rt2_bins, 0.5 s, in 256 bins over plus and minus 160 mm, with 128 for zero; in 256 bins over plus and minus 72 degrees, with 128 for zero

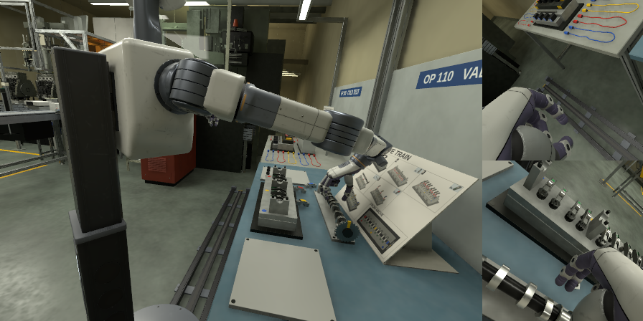R 576 -351 943, 1 0 -100, -63 78 -1, 48, tips 15 15 124, 23 78 126, 6 79 125, -10 40 66, -22 39 60. L 545 420 1103, 0 0 -100, -95 -30 0, 0, tips 16 -48 121, 21 -80 125, 6 -43 74, -10 -40 66, -22 -39 59. Base. Camera -187 -659 1270, 65 71 -28, 75 -66 7

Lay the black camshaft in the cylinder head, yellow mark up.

0 128 128 105 128 128 128 126 128 128 128 128 128 128 128 128 128 128 128 128 128 128 128 128 128 128 128 128 128 255 128 128 128 128 128 128 128 128 128 128 128 128 128 128 128 128 128 128
